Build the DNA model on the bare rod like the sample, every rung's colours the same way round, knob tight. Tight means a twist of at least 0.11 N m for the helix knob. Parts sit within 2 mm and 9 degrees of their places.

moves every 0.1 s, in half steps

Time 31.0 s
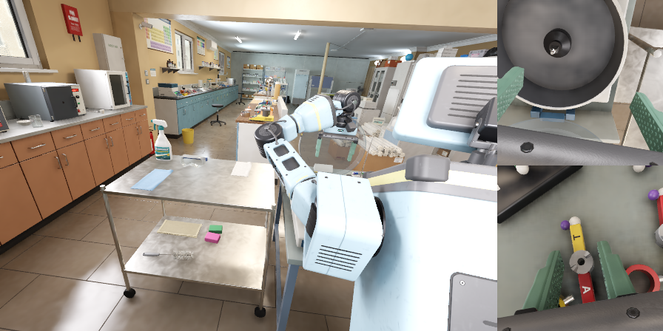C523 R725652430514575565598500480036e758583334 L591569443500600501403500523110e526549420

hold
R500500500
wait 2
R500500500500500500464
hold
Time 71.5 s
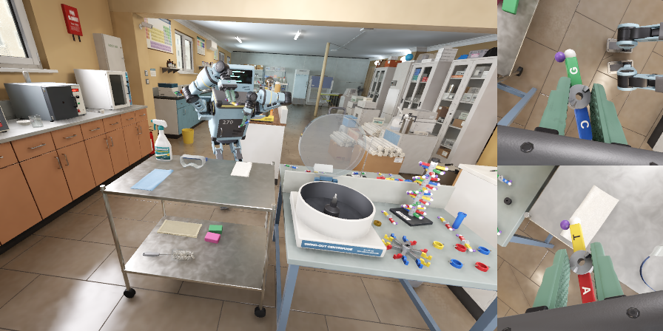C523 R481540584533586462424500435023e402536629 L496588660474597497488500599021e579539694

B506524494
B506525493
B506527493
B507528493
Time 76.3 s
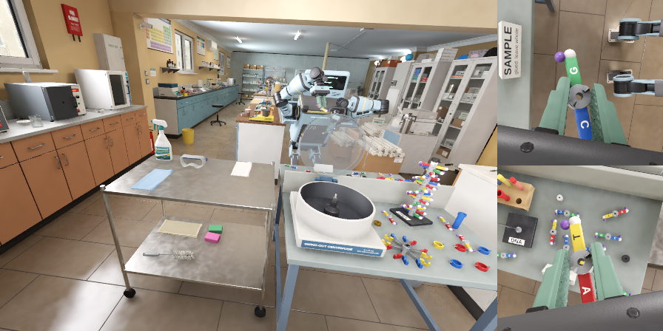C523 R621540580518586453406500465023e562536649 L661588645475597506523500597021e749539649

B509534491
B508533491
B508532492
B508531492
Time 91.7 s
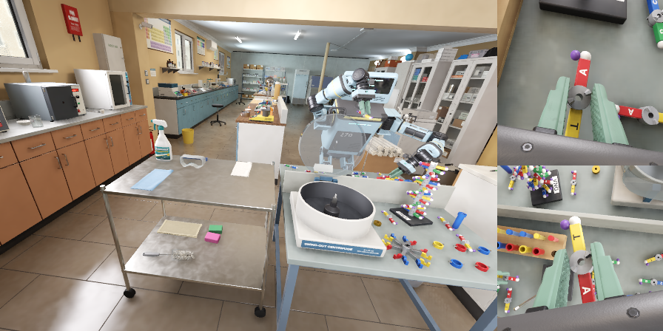C523 R665540537512587451403500475023e616536612 L746638564434575509514500599023e839584608

L447414525500496498500
L438406531500496498500
L434402533500496498500e478450473
L434402533500494498500
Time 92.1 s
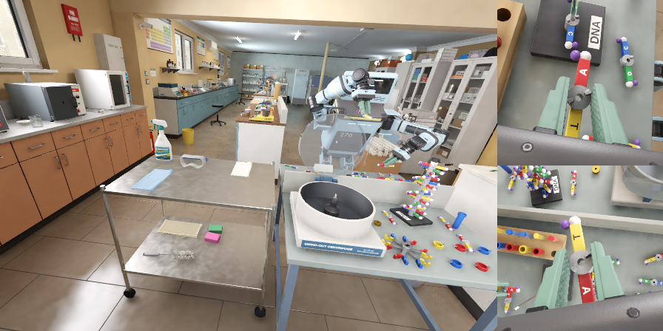C523 R665540537512587451403500475023e616536612 L733619570435576507511501599023e836575604

L434402531502492498500
L432402531502492498500
L431402529500490498500
L431402528500486500500e450432472
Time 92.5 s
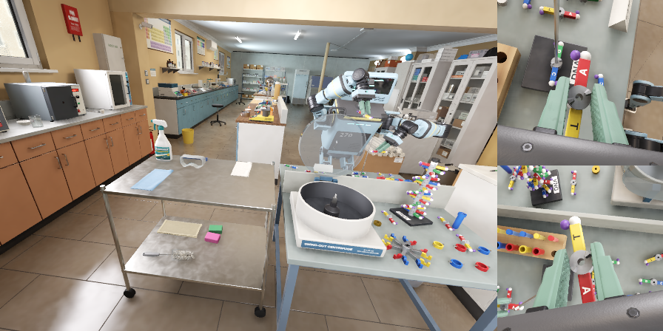C523 R665540537512587451403500475023e616536612 L721601576437577504506500600023e827564597

L431400528500482502500e445422479
L431402524500474502500e441422484
L434406517501466504500e442422492
L442416506499458508500
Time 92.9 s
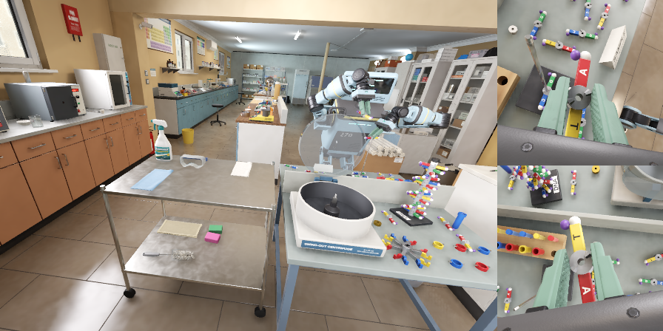C523 R665540537512587451403500475023e616536612 L704577581436577491486500599023e815547593

L455432496497452508500
L468454488499452506500
L475472481499458504500
L480490472500470500500
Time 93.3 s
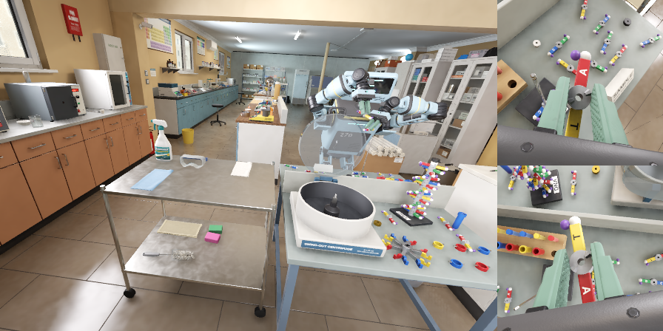C523 R665540537512586451403500475023e616536612 L697567580439573471457500590023e806534595

L486502470502480498500
L493504481502490498500
hold
hold
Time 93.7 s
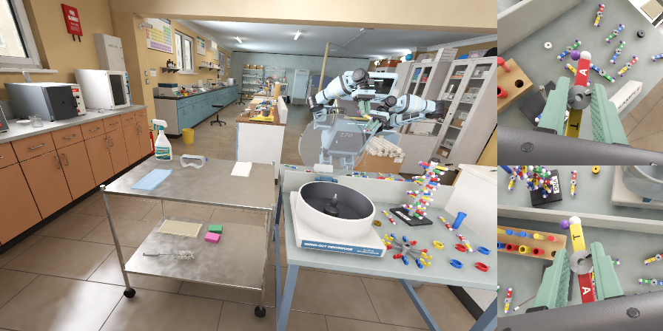C523 R665540537512587451403500475023e616536612 L695566575444574464446500584023e802532594

hold
L506502485
L512502470
L515504462
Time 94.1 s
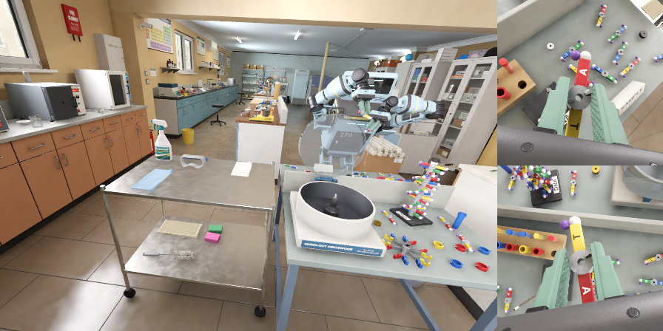C523 R664540537512586451403500475023e616536612 L696566572444574464446500584023e803534594

L513504464
L510506472
L507508481
L503508490e506500501
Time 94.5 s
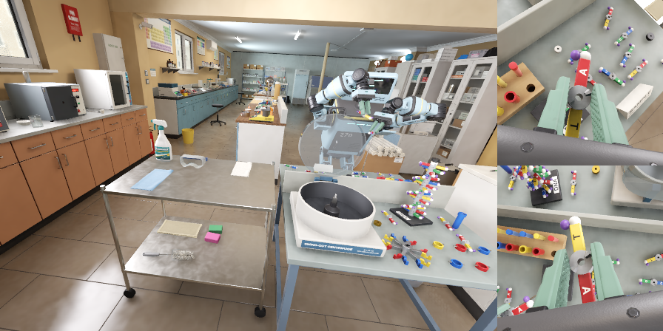C523 R665540537512587451403500475023e616536612 L698568566444574464446500584023e805536593

L501508496
L500508502
L500512502
L500514500
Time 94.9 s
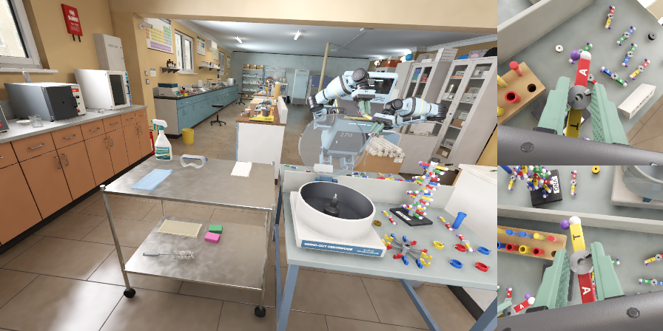C523 R665540537512586451403500475023e616536612 L698569566444574464446500584023e806536593

L500516500
hold
hold
hold
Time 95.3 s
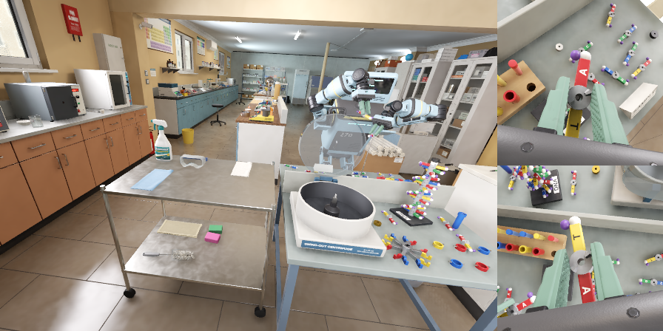C523 R665540537512587451403500475023e616536612 L698572566444574464446500584023e806537593

L500526500
L500556500500502500500
L500586500
L500604500e504544485
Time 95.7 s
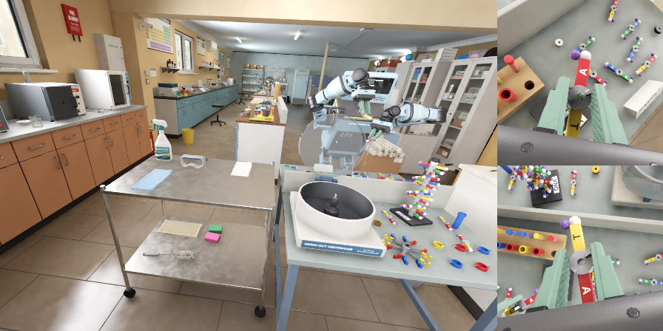C523 R665540537512586451403500475023e616536612 L698580566443574464447500585023e806543591

L500612502e500552484
L500610502e500558484
L500612502e496562484
Re500500500 L500612502e494566487
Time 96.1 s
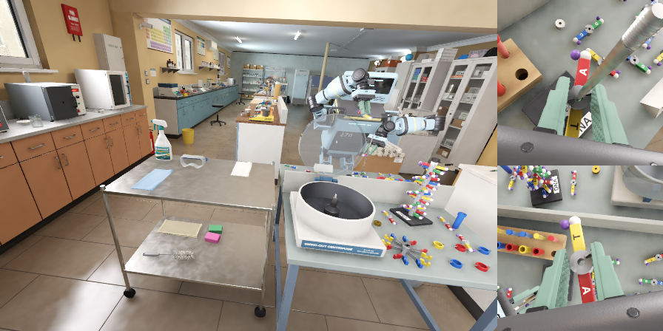C523 R665540537512587451403500475023e616536612 L698603566443574464447500585023e806555588

L500612502e492572489
L500608502e495576493
L500600502e491566495
L500584502e494556499
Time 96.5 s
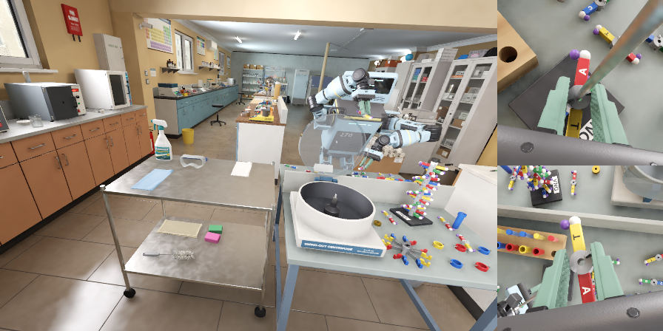C523 R665540537512587451403500475023e616536612 L698627565443574464446500584023e804570586

L500562502e496544501
L501542504e494528501
L501528504
L500516502
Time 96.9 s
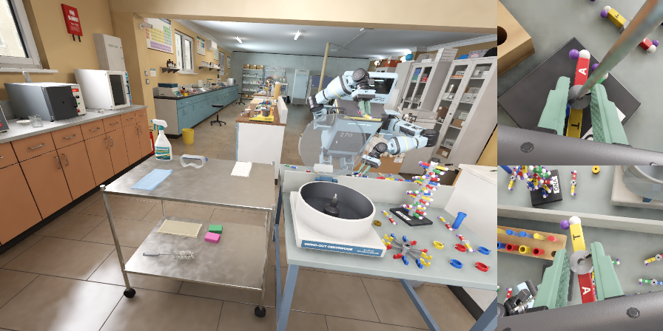C523 R665540537512587451403500475023e616536612 L698640565443574464447500585023e803577586

hold
hold
hold
L500500500500500500500
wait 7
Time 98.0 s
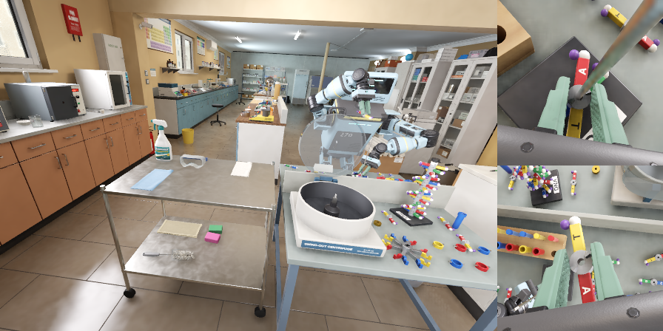C523 R665540537512587451403500475023e616536612 L698640565443573463447501585023e803578586

L500500500500500500513
hold
hold
hold
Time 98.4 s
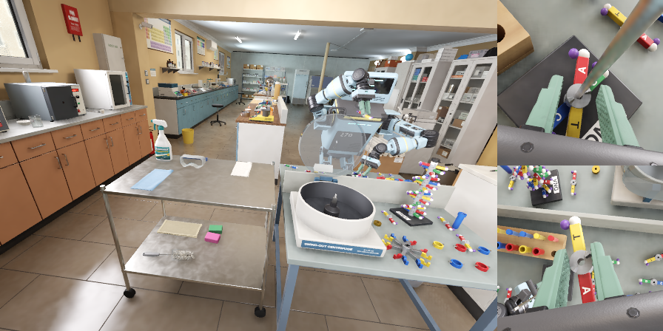C523 R665540537512587451403500475023e616536612 L698640566443574463447501585036e803578586

L502492500
L515476510502500500500
L529454518502502500500
L541432523500508500500e548442514
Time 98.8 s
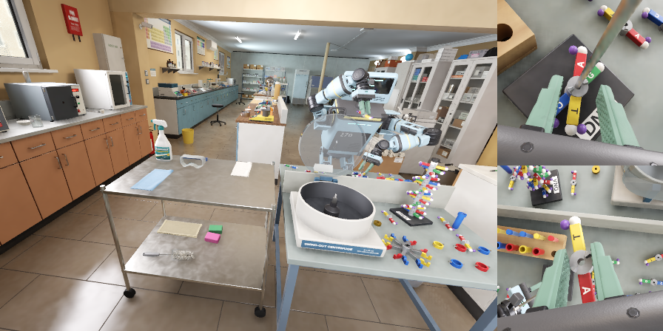C523 R665540537512586451403500475023e616536612 L702633568442574465448500585036e807575587

L547420520500518500500
L544428510502528500500
L536442497502532498500
L534446483503526494500
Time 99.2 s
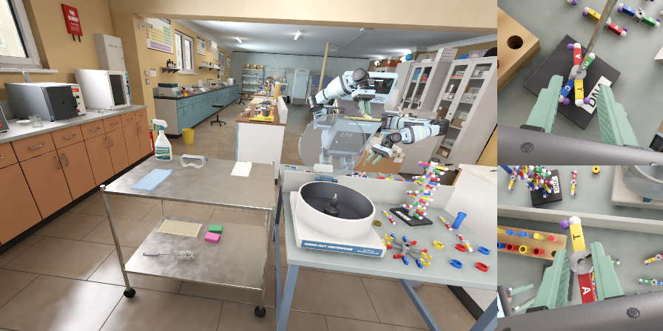C523 R665540537512586451403500475023e616536612 L711619570438575477466500594036e818559592

R504502501 L534444471503520492500
R530506512504502501500 L539440458503518490500
R560510524508506503500 L542436450502520488500
R585512533510508503500 L538444452503524492500
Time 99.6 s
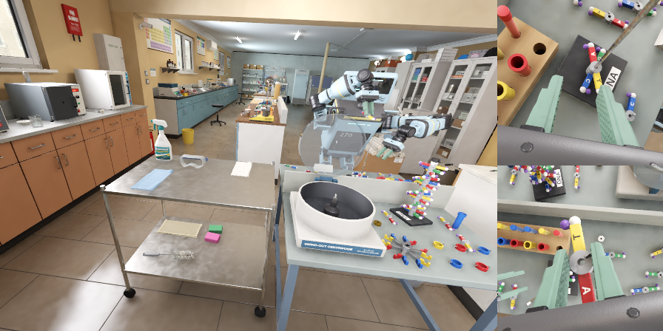C523 R671541540510588454403500477023e619535611 L719607562441580486477501597036e822551596

R600516539512510502500 L530452454502532500500
R607522544510514501500 L524460456501538504500
R605524548506520501500 L521466459499540508500
R598528551500528500500 L517470463499540510500
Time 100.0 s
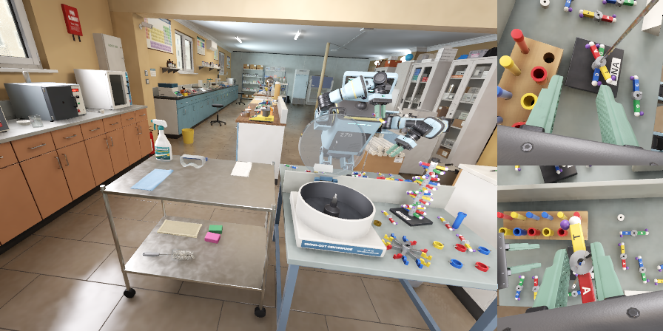C523 R695546551503591458400499491023e631532607 L725597552437578504506500600036e822556595

R592532554492534499500 L516472468501538510500
R575542548482538500500 L513478474501532508500
R556550539476542503500 L510486483501522506500
R534558530472540504500 L505494491500512502500
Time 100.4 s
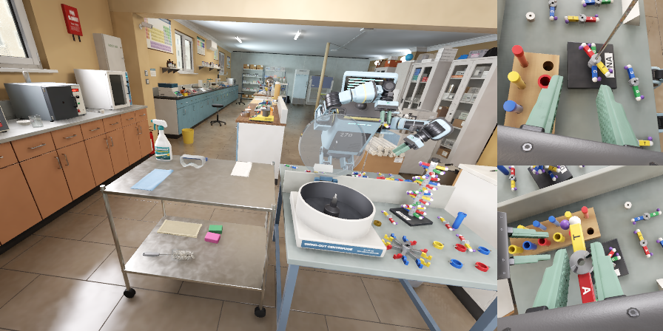C523 R710555561489584446402499519023e641530605 L728593547435574518527499596036e817560592

R517560520473536506500
R497554510478528505500e516492502 L498500500
R486542504484520504500e505482509
R488524502e499486508 Le502492502
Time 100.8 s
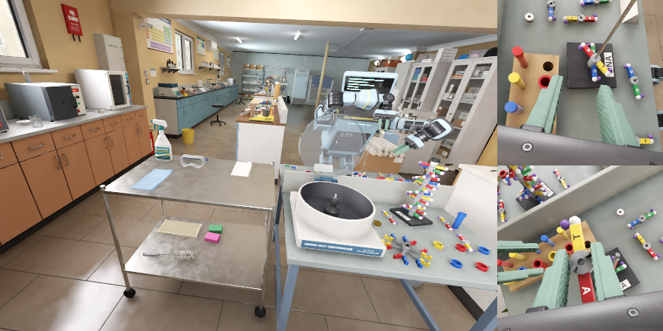C523 R709566563475574437407500537023e645528606 L728593547436574519528499596036e816560591

hold
hold
hold
R486500502
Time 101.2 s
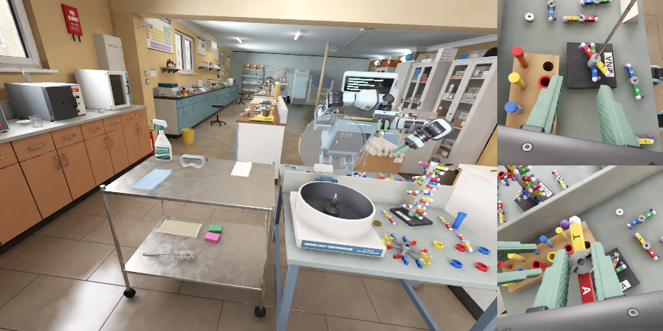C523 R709566563476574437407500537023e645528606 L728593547436574519527499596036e817559591

R471500506
R463502507
R465506509
R473510506500500502500
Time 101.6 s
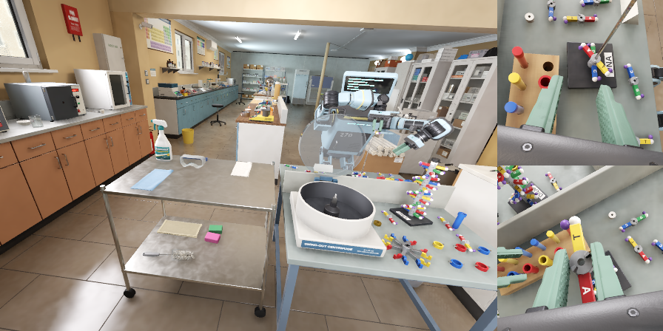C523 R702567564476574437407501536023e638528607 L728593547436574519527499596036e816559591

R482510504
R492510501
R496510501
R500512500
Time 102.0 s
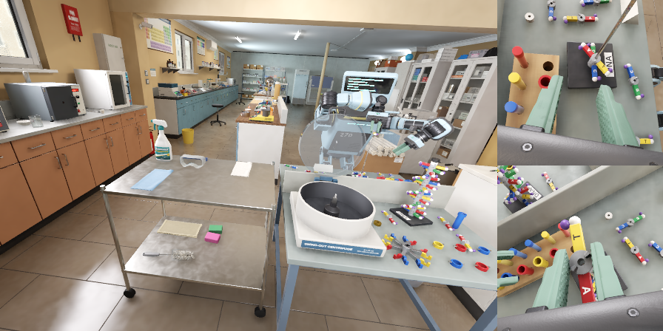C523 R700569565475574437407500536023e636529607 L728593547436574519527499596036e816559591

R500512500
R500514500
R500514500
hold
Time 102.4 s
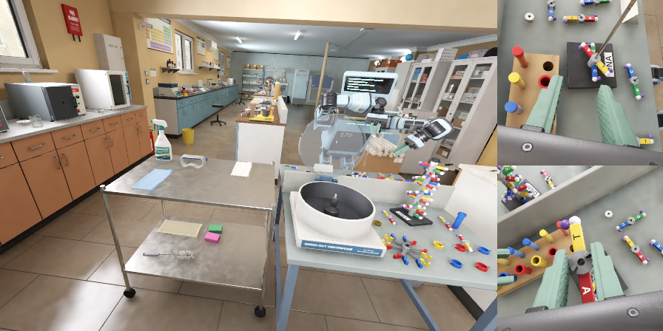C523 R700572565475574437407500536023e636531606 L728593547436574519527499596036e816559591

hold
hold
R500528500
R502558500
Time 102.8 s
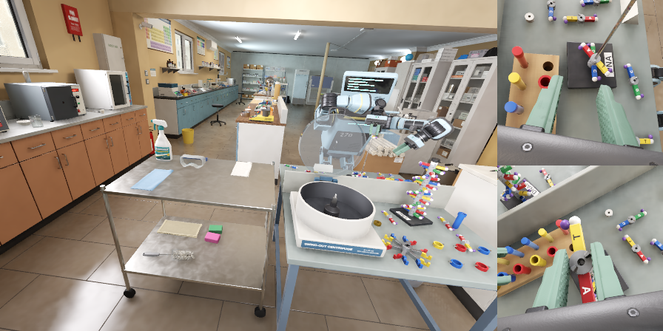C523 R700576565475574437407500536023e636532606 L728593547436574519527499596036e816559591

R502588498
R500602498e501544480
R500612498e503548479
R502612498e507554479
